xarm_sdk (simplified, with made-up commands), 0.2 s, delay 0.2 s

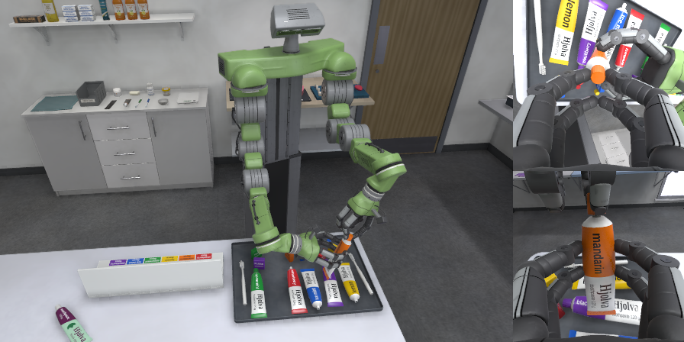R 599 -117 153, 24 90 -35, 96 -27 -4, 31, tips 18 -23 146, 18 24 146, -18 27 146, -18 -25 146. L 590 -88 217, -12 -34 -93, -4 -94 35, 13, tips 19 13 146, 18 -15 146, -18 -7 143, -18 7 143. Base. Camera 1247 -691 1005, -77 34 -55, 41 91 -1
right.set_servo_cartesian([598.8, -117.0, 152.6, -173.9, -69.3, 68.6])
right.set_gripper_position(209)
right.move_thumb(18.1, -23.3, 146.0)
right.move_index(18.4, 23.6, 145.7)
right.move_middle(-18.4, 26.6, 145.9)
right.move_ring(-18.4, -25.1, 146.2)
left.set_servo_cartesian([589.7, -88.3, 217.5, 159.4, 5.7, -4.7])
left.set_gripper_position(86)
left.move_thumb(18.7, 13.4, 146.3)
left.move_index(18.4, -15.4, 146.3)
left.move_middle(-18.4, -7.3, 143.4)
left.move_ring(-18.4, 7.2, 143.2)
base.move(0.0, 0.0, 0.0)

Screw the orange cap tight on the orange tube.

right.set_servo_cartesian([598.7, -117.2, 152.4, -173.8, -69.3, 68.5])
right.set_gripper_position(108)
right.move_thumb(18.1, -12.6, 142.7)
right.move_index(18.4, 8.0, 140.6)
right.move_middle(-18.4, 7.8, 140.5)
right.move_ring(-18.4, -6.8, 140.6)
left.set_servo_cartesian([592.2, -80.3, 213.7, 159.3, -4.6, -32.3])
left.set_gripper_position(0)
left.move_thumb(18.7, -4.5, 137.6)
left.move_index(18.4, 10.0, 133.8)
left.move_middle(-18.4, 10.1, 134.0)
left.move_ring(-18.4, -8.8, 135.2)
